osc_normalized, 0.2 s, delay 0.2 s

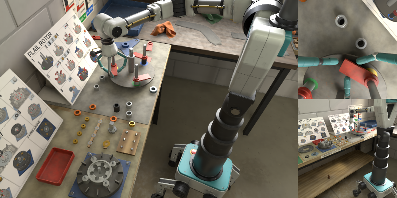R 606 -20 829, -11 3 -99, 45 -89 -7, 47, tips 0 -30 168, 26 15 168, -26 15 168. Base. Camera 112 736 1624, 24 -64 -73, -91 -41 5

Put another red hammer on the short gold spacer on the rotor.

[0.008, 0.005, 0.002, -0.009, 0.009, -0.057, 0.46, 0.000, 0.000, 0.000, 0.000, 0.000, 0.000, 0.000, 0.000, 0.000, 0.000, 0.000, 0.000]
